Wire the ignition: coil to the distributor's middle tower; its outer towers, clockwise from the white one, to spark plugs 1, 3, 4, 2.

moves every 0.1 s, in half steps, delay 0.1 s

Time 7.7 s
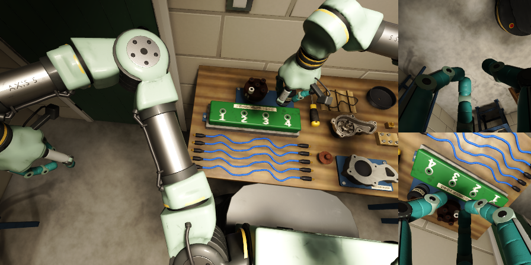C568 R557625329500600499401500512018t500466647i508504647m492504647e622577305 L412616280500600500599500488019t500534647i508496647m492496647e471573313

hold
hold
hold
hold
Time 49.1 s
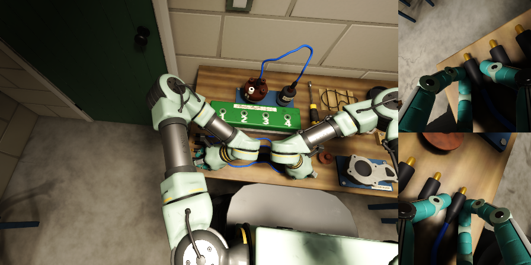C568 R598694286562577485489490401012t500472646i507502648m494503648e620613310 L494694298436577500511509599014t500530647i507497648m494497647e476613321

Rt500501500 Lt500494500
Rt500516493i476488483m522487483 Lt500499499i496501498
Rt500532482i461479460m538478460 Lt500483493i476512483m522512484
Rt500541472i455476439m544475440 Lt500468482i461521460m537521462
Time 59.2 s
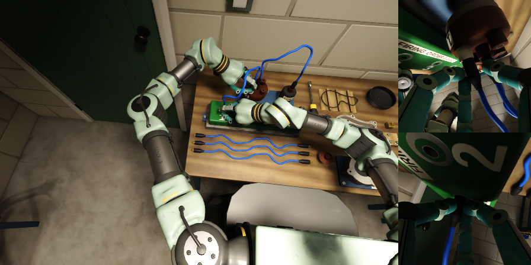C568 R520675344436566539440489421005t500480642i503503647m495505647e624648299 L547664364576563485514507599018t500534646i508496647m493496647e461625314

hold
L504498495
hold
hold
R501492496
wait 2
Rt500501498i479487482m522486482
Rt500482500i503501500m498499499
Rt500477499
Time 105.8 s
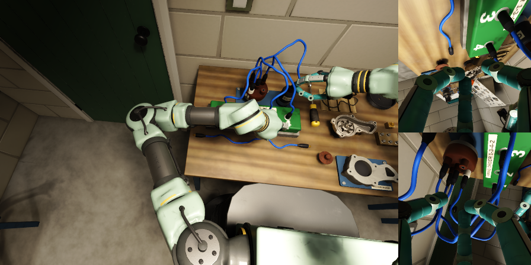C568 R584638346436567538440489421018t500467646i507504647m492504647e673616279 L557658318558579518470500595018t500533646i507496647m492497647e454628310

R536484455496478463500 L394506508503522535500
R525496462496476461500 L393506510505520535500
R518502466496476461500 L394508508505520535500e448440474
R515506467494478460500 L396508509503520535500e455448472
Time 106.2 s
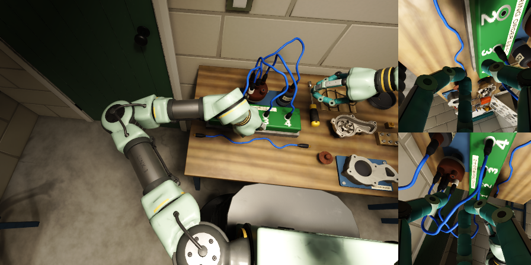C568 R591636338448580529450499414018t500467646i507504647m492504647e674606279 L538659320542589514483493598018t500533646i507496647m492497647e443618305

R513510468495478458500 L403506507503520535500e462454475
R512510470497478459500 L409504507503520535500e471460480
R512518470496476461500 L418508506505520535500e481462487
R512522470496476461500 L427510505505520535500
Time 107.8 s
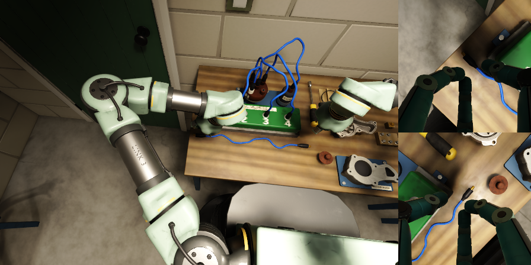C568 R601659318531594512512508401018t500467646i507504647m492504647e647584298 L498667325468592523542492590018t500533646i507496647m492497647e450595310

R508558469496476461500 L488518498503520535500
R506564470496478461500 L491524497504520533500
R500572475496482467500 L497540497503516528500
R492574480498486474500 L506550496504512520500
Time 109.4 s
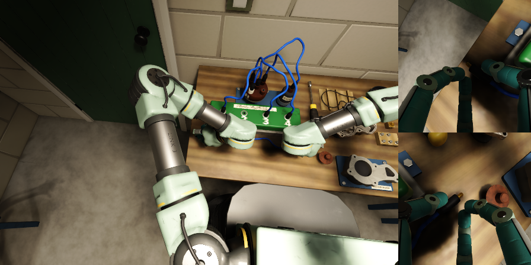C568 R602687311558579519535497406018t500467646i507504647m492504647e623601309 L496687324448579532556503583018t500533646i507496647m492497647e469606319

R503534499 L499536496
R501516498 L501516496
R499508496500502500500 L501508496500498500500
R500502494498506499500 L502502494500494500500
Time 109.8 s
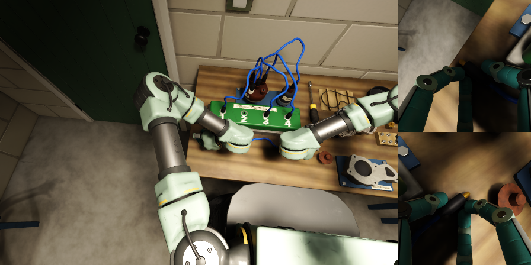C568 R602693311558579520537497407018t500467646i507504647m492504647e623604309 L496693324448579532556503583018t500533646i507496647m492497647e470610319

R498500493498512499500 L503500492499488502500
R497498490496520499500t500500501 L503496491497480501500
R496498488496526499500t500501501 L504496487497474503500
R496498486494530498500t500502501 L505498485497470503500
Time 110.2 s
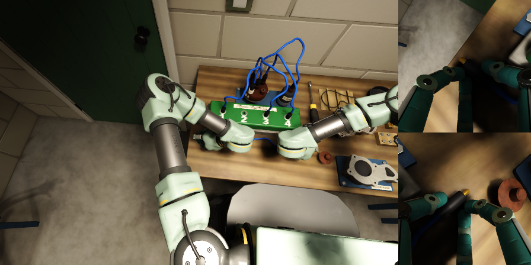C568 R602694310560579514529495404018t500465647i507504647m492504647e622606309 L496694323445579527549505587018t500534647i507496647m493497647e471611320

R494498485496532499500 L505498485497468503500
R494498485496532499500t500500499 L503498484495468503500
R496498486496530499500t500499499 L503496484495468503500
R496498486494530498500t500499498 L503496484495470503500
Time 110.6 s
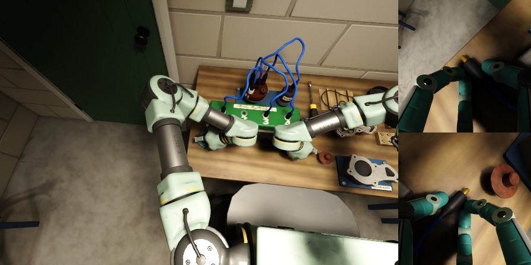C568 R601694308562579500510492401017t500467647i507504647m492504647e622609309 L497694320439578513531508595018t500534647i507496647m493497647e472613320

R496498486494528498500t500499499 L504496487497472503500
R498498489496520499500t500500501 L503498491497480503500
Rt500500501
hold
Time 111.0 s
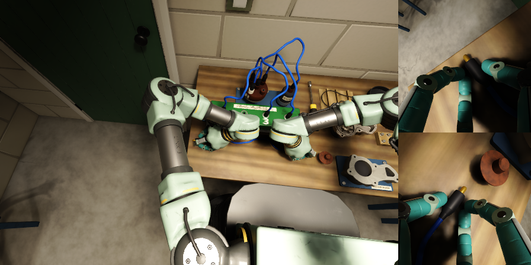C568 R600694305562578488495489401018t500465646i507504647m492504647e623611309 L497694318437577502516510598018t500534647i507496647m493497647e473615320

Rt500502500
Rt500503500
Lt500499500
Rt500500499 Lt500498499
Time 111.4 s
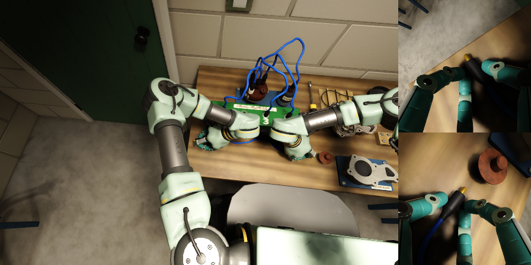C568 R600694305562578488494489401017t500468647i507504647m492504647e623611309 L497694318437577502515511598018t500534647i507496647m493497647e473615320

Rt500498500
Lt500498499
Lt500501500
Lt500502501
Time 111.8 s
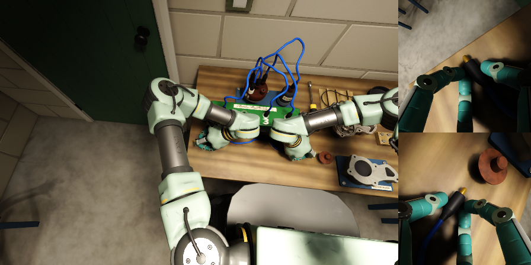C568 R600694305562578488494489401018t500466647i507504647m492504647e623611309 L497694318437577502515511598017t500532646i507496647m493497647e473615320

hold
hold
R499498502 L503498499
R499498504 L504498501
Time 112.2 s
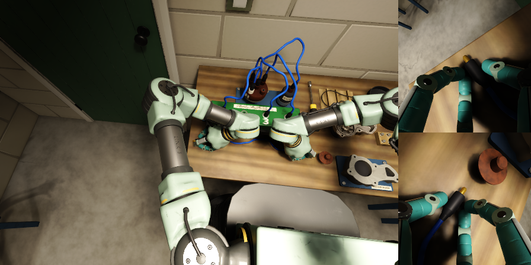C568 R600694305562578488494489401018t500466647i507504647m492504647e623611309 L497694318437577502515511598018t500534647i507496647m493497647e473615320

R499500502 L504500501
R500502500 L502502501
Rt500501500 Lt500499500
hold
R501502498500500500500 Lm501499499
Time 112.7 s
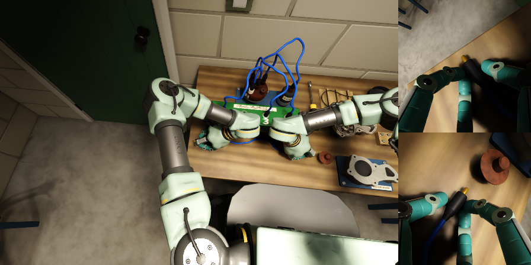C568 R600694306562578488494490401017t500467646i507504647m492504647e622611309 L497694318437577502515510598017t500533646i507496647m493496647e473615320

Rt500500499
Lt500501500
Rt500504500i496498499m503498500 Lt500496500i496502499m504502500
R501500496t500503501m504498500
hold
Rt500504500 Lt500496500
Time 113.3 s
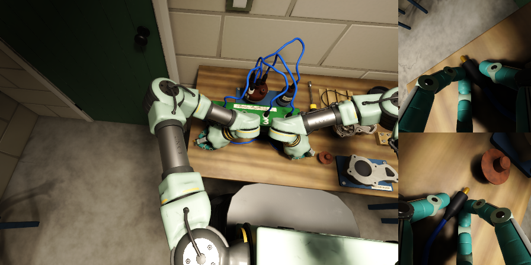C568 R600694306562578488494490401014t500470646i507503648m494503647e622611309 L497694318437577502515510598014t500530646i507497648m494497648e473615320

Rt500505500 Lt500496500
Lt500495500i496501499
Rt500507498i488494493m511494493 Lt500492497i487507492m513507492
Rt500524488i469483473m530483473 Lt500476488i468517472m531518472
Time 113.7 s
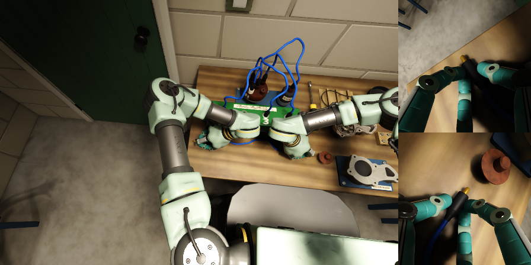C568 R600694306562578488494490401011t500473647i507503648m494503647e622611309 L497694318437577502515510598011t500527646i507497648m495497647e473615320

Rt500537477i457476449m542477450 Lt500463476i457524447m542524447
Rt500537475i457476445m542477446 Lt500463476i456524445m542524445
Rt500531482i459478455m538478457 Lt500469482i459522455m539522456
Rt500526486i462479461m535479463 Lt500474486i462520461m535521462
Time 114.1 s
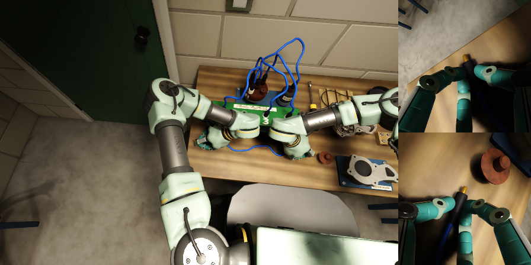C568 R600694306562578488494490401006t500478644i506502647m497503646e622611309 L497694318437577502515511598006t500523644i507498647m497497646e473615320

hold
hold
R498474499 L503474497501500498500
R494446498501502504500 L507446498500498494500
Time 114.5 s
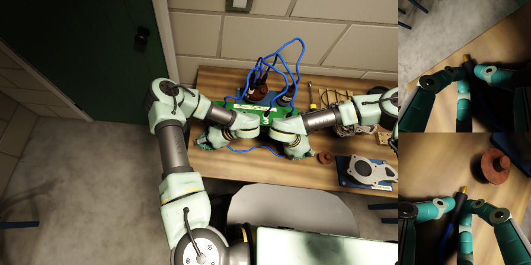C568 R600693306562578488494489401006t500477644i506502647m497503646e622610309 L497693318437577502515511598007t500523644i507498647m497497646e473615320

R487414500502504518500 L513414498499496483500
R485396499504506531500 L518396496500494470500
R486392504508508539500 L520398496503490461500
R490398509509508541500 L522410499504486457500t500472485i460521458m537522459
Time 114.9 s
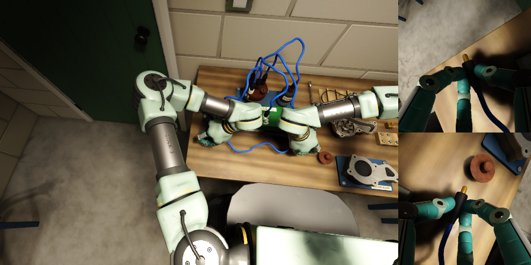C568 R597677307549586489492491401006t500477644i506502647m497503646e632599307 L500678318449586500514508599007t500523644i507498647m497497646e464605318

R499406516509510541500e596468461 L523428501505482460500t500474486i462520461m535522462
R504410525509512541500t500528485i460479458m536478460e593472456 L523440506505480460500
R511416531510512539500t500526486i462479461m535479463e588478454 L523450508509478461500
R514416534511512537500e579478453 L524456510509478461500
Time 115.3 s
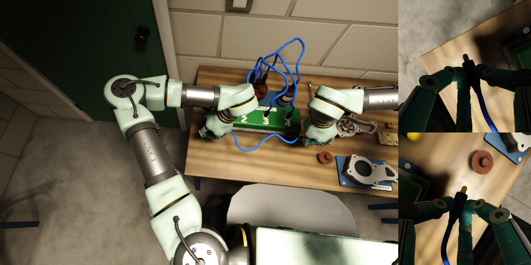C568 R596662311526596492487495401006t500477644i506502647m497503646e648593299 L505667319473596498503503600007t500523644i507498647m497497646e452603312

R516420535511512535500 L523464508510476463500
R518422536511514535500 L522470510510476463500
R517426537511514535500 L522472510512474464500
R516430539511514535500 L524476510512474464500
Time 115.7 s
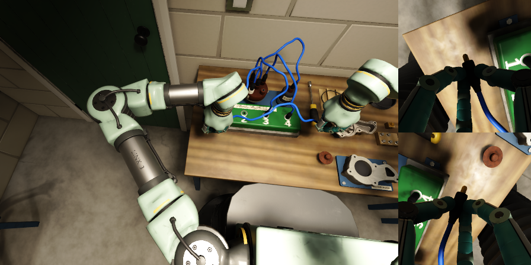C568 R598648318503600498480499402006t500477644i506502647m497503646e661591290 L510661321496600502488497599007t500523644i507498647m497497646e444607307

R512438540509512535500 L524480510512474466500
R507446541509512535500 L524484510512474466500
R501456540511512535500 L522488510512474464500
R495464540511514535500 L522492510512474464500
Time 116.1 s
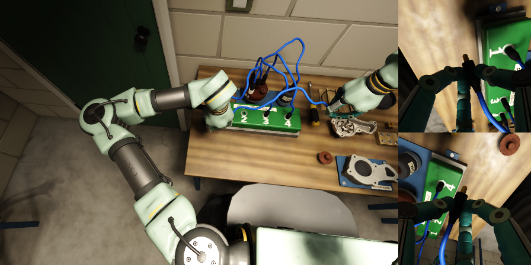C568 R599639326482598505473500404006t500477644i506502647m497503646e668593284 L515659323516598510472495596007t500523644i507498647m497497646e438613302

R490472541511514535500 L522496510512474464500
R484478541511514535500 L524498510512474464500
R479488544511514535500 L522504510512474464500
R474494544511514535500 L524506510512474464500
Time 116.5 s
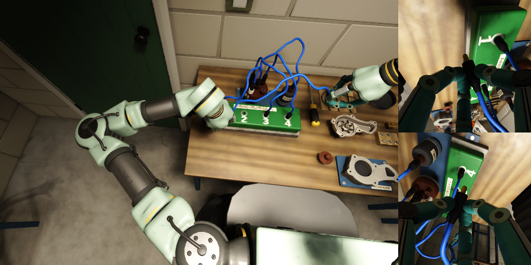C568 R596635334462591514465500406006t500477644i506502647m497503646e671599282 L519658326535591521456496590007t500523644i507498647m497497646e433621296

R470504545511514535500 L524512510512474464500
R464510545511514535500 L527514509512474464500
R457518547511514535500 L528518512512474464500
R447526550511512535500 L533520515512476464500
